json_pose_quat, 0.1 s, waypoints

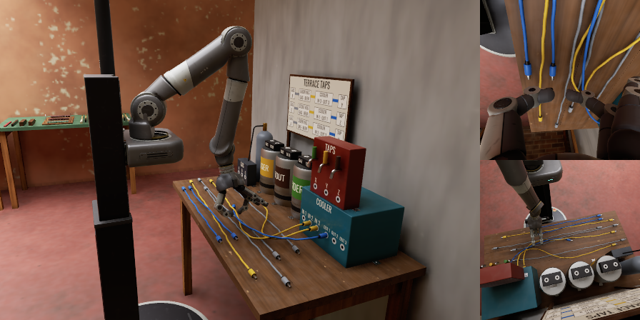R 362 -99 101, 13 -22 -97, 99 5 12, 18, tips 0 -22 158, 30 122 160, 0 20 160, -30 125 157. Base. Camera -150 -1258 696, 40 87 -28, 91 -41 2
{"arm": {"position": [0.362, -0.099, 0.101], "rotation": [0.125, 0.687, 0.715, -0.037], "gripper": 0.018, "thumb": [0.000, -0.022, 0.158], "index": [0.030, 0.122, 0.160], "middle": [0.000, 0.020, 0.160], "ring": [-0.030, 0.125, 0.157]}, "base": [0.000, 0.000, 0.000]}

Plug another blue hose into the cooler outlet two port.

{"arm": {"position": [0.355, -0.088, 0.083], "rotation": [0.121, 0.703, 0.700, -0.050], "thumb": [0.000, -0.021, 0.158], "index": [0.030, 0.126, 0.155]}}
